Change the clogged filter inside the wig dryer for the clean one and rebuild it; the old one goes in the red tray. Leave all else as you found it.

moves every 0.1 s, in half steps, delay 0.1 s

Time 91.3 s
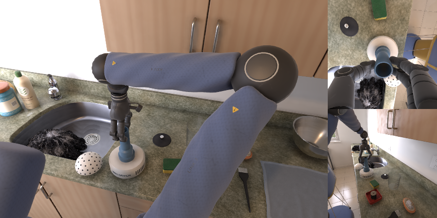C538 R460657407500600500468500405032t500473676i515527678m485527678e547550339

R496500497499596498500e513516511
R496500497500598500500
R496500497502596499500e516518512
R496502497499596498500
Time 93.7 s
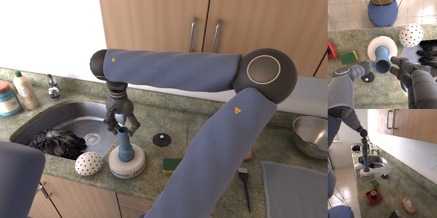C538 R459652407500600500407500537044t500466676i515532678m485532678e549552341

R459518479t500474500i500527500m500527500
R437542475t500478500i500528500m500528500
R420554473t500479500i500525500m500525500e464510551
R409556474t500485500i500516499
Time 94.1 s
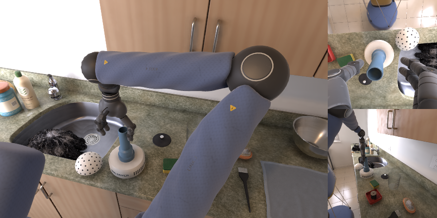C538 R453654404500600500407500536097t500438677i515558679m485558678e545552346

R406556477500500500500t500491500
R407556484
R410554489e436518563
R421546492e441514552
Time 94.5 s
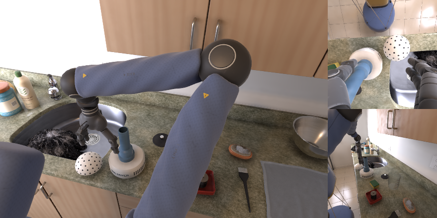C538 R434667399501600500407501536135t500421677i515578678m485578679e531555360

R435536494
R457524496
R476514497
R490504498
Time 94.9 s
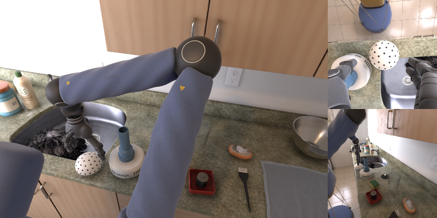C538 R418677398501600499407501537136t500420677i515579678m485578678e520557370

R495500498
hold
hold
hold
hold
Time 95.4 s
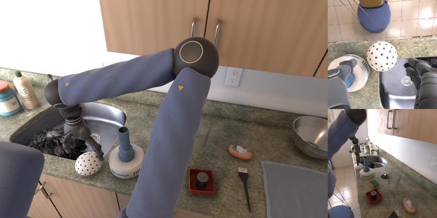C538 R416678398500600500407500536136t500420677i515579678m485578678e519558371

R497508499
R497522499
R498540496
R499554498e494526528
